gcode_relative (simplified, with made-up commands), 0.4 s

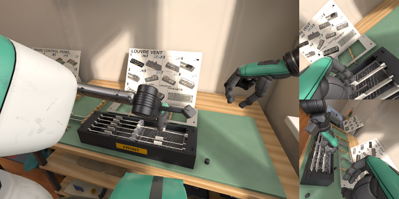R 426 -403 262, 11 15 -98, 54 82 19, 15, tips 15 32 124, 23 61 125, 6 62 125, -10 41 66, -21 39 60. L 450 -193 121, 11 -1 -99, -98 16 -11, 0, tips 15 -40 124, 23 -54 125, 7 -54 125, -10 -43 56, -22 -42 51. Base. Camera 24 -216 499, 84 12 -52, 14 -99 -1

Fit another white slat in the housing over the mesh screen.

T1 G91 G1 X0.0 Y0.0 Z0.0 A0.0 B0.0 C0.0 S14.9
T2 G91 G1 X0.9 Y2.0 Z-7.5 A0.0 B1.3 C0.5 S0.0
